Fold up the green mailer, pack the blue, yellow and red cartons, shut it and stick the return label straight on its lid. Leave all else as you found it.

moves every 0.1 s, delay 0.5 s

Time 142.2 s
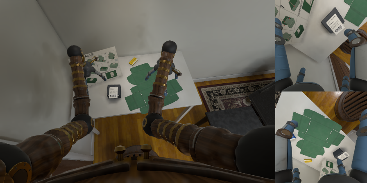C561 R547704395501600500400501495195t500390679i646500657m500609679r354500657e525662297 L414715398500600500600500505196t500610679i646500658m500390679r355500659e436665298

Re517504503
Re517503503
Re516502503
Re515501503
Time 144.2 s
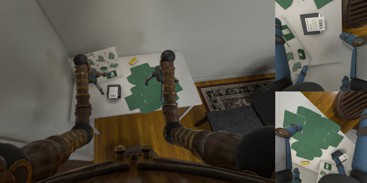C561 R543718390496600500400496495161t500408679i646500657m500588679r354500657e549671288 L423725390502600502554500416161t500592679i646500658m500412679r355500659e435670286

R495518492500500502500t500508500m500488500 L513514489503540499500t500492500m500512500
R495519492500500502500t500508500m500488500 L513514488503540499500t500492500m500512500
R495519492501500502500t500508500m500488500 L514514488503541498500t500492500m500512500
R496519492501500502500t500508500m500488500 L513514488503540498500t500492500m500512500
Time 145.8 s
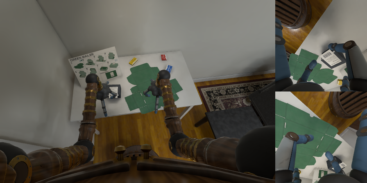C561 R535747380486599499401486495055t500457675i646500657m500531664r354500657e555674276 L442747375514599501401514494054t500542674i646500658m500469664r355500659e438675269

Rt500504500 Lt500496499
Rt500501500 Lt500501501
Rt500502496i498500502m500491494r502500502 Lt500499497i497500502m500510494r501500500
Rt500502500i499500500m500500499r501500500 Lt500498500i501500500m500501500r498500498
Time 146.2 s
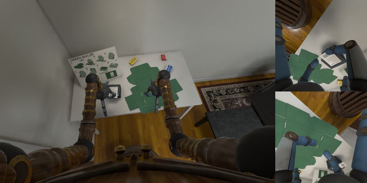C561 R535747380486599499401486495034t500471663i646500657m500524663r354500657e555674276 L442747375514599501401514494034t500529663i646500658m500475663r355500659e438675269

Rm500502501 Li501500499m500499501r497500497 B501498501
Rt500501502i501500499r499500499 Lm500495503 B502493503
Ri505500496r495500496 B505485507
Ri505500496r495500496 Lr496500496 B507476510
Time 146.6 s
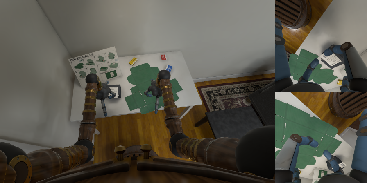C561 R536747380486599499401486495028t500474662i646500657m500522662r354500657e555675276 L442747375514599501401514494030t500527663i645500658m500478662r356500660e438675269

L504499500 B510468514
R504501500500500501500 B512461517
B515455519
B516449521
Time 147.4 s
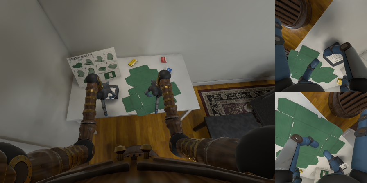C561 R536747380486599499401486495028t500476663i645500659m500524663r355500659e555675277 L443747375514599501401514494028t500524663i646500657m500476663r357500660e439675270

B521436529
B521436528
B521437527
B520439526
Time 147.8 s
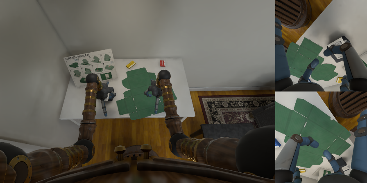C561 R536747380486599499401486495028t500476663i645500659m500524663r355500659e555675277 L442747375514599501401514494028t500524663i646500657m500476663r357500660e439675270

B519443525
B517447524
B515452521
B513458518
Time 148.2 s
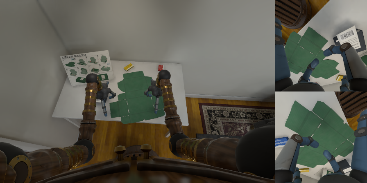C561 R535747380486599499401486495028t500476663i645500659m500524663r355500659e554675276 L442747375513599501401514494028t500524663i646500657m500476663r357500660e438675270

B512465515
B509472513
B506480509
B504488505
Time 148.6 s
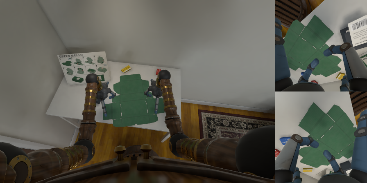C561 R535747379486599499401486495028t500476663i645500659m500524663r355500659e554675276 L442747374513599501401513494028t500524663i646500657m500476663r357500660e437675269

hold
hold
hold
hold
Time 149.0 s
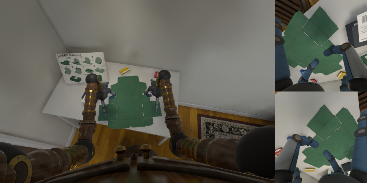C561 R535747379486599499401485495028t500476663i645500659m500524663r355500659e553675275 L441747374513599501401513494028t500524663i646500657m500476663r357500660e437675269

hold
hold
R500512503 L499511502
R497524506 L497524505
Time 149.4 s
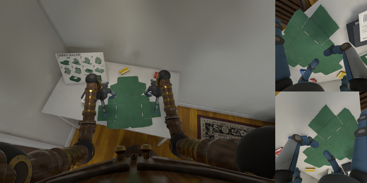C561 R536747380486599499401486495028t500476663i645500659m500524663r355500659e555675276 L442747374514599501401514494028t500524663i646500657m500476663r357500660e439675269

R495529507 L496529507
R495528508 L495528508
R496528508 L495528506
R496528507501499500500 L496527506
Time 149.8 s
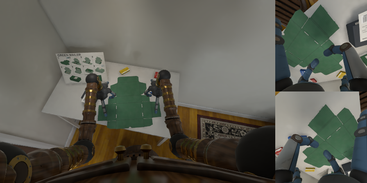C561 R535749381486599499401486495028t500476663i645500659m500524663r355500659e554674277 L442749375513599501401514494028t500524663i646500657m500476663r357500660e438675270

R496527506 L496526506501499500500
R497527506 L496527506
R497527508 L496527506
R496528508 L497527506
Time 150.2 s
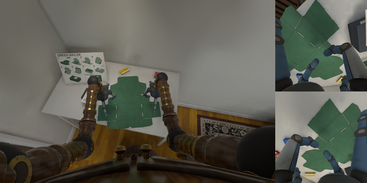C561 R534762384486599498401486495028t500476663i645500659m500524663r355500659e552673282 L440762378514599500401514494028t500524663i646500657m500476663r357500660e437673275

R496527507 L497527507
R497525506 L497525506
R497518503 L499518502500499500500
R499511499 L500511499
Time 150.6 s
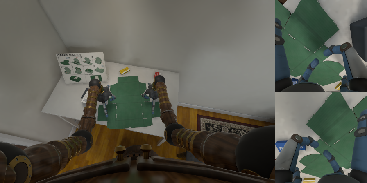C561 R532773387486599499401485494028t500476663i645500659m500524663r355500659e550671288 L438774381514599501401514494028t500524663i646500657m500476663r357500660e435672280

R500505497 L500504498
Rt500498502 L501502497
hold
Rt500497503 Lt500502503
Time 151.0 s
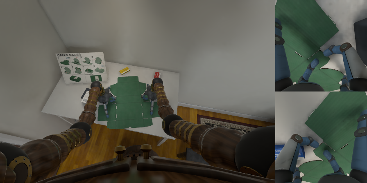C561 R530786390485599499401485494028t500476663i645500659m500524663r355500659e547666299 L437786384514599500401514493028t500524663i646500657m500476663r357500660e434668290

R500502497t500496504 L502501497t500503503
R497500493 L505500494t500503504
R496498489t500495505 L509499489t500504504
R504499486 L515498486
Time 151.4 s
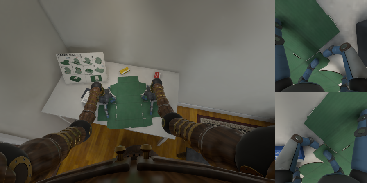C561 R530787391486599500401486494026t500479660i645500659m500524663r355500659e547666301 L437787385514599501401514493026t500522661i646500657m500476663r357500660e433668292

R513499486 L519499486
R517499490 L516499491
R517497497 L509497497
R514490504 L501489503
R509483507 L496482506
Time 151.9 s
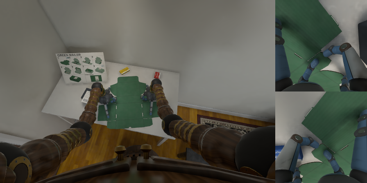C561 R529786388486599499401486493028t500477663i645500659m500524663r355500659e548668295 L439786382514599501401514493028t500524663i646500657m500476663r357500660e435670287

R504486504t500502498 L495487504t500498499
L498495500t500498498
hold
Rt500501499
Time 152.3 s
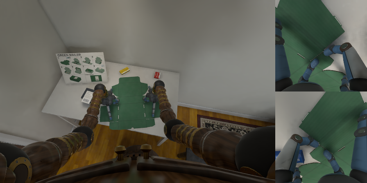C561 R535785386486599499401486494030t500474665i645500659m500524663r355500659e550669293 L444785380514599501401514493030t500526665i646500657m500476663r357500660e436671285

hold
hold
hold
L500498498
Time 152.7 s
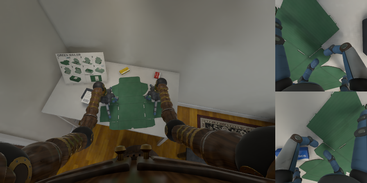C561 R537781388486599499401486494029t500475664i645500659m500524663r355500659e551670292 L443781381514599501401514493029t500524664i646500657m500476663r357500660e436671284

hold
hold
hold
hold
R496505507500499500500 L499506505
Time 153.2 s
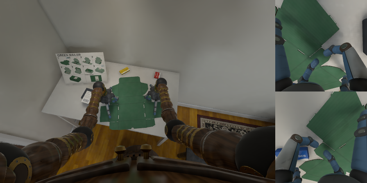C561 R537781388486599499401486494028t500476663i645500659m500524663r355500659e550670292 L443781381514599501401514493028t500524663i646500657m500476663r357500660e436671284

R491511513 L498511510
R491512511500499500500 L498512509500499500500
R494509505 L500509504
R495504500 L504504500
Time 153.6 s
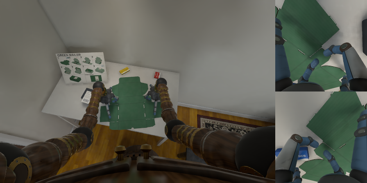C561 R537781388486599499401486494028t500476663i645500659m500524663r355500659e550670292 L443781381514599501401514493028t500524663i646500657m500476663r357500660e436671284

R495500497 L507500499
R494500496 L508499498
R493499498 L508498499
R494495499500500500500 L506495500t500498499
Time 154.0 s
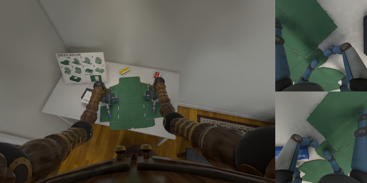C561 R534786392486599498401485492028t500476662i645500659m500524663r355500659e549665301 L442786384514599500401514492028t500524663i646500657m500476663r357500660e435668290

R495491499e494500499 L505491499
R496487499t500505498 L505487499t500493497
R494484498t500507497 L507484499t500492496
R490481498t500509495 L511481499t500491495
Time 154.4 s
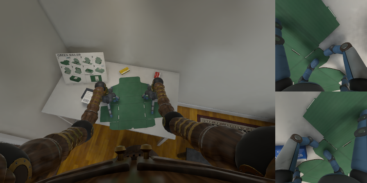C561 R531786392486599499401486492031t500474664i645500659m500524663r355500659e547666302 L444786385514599501401514492032t500528665i646500657m500476663r357500660e436668292

R486479497t500510494 L515479499t500490494
R479479497t500512493 L522480500t500489493
R472482497499499502500t500513493 L528483501t500489494
R467488496499499507500t500512495 L532488501500500493500t500492497
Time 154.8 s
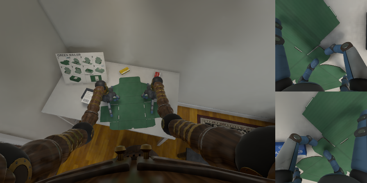C561 R530781392487599499401487492034t500470667i645500659m500524663r355500659e547667297 L446781385514599501401514492033t500529666i646500657m500476663r357500660e436669288

R467494496499500513500 L531494501501500487500
R470501496498500518500t500499503 L530501501501500482500t500502503
R472508496498500522500t500495505 L529507501502500478500t500504505
R476515496498500524500t500492507 L525514500502500476500t500507507
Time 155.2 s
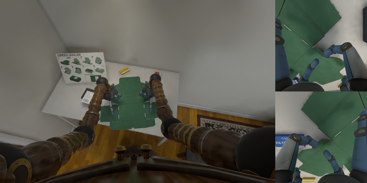C561 R523771393487599499401487492026t500479659i645500659m500524663r355500659e545668295 L453771387513599502401513492024t500520658i646500657m500476663r357500660e438670286

R479518498498500524500t500493505 L522519500502500476500t500506505
R482519499499500517500t500494504 L518520501502500483500t500505504
R485519498500501509500t500495503 L514519501502500491500t500504502
R492511498 L509511500t500503501
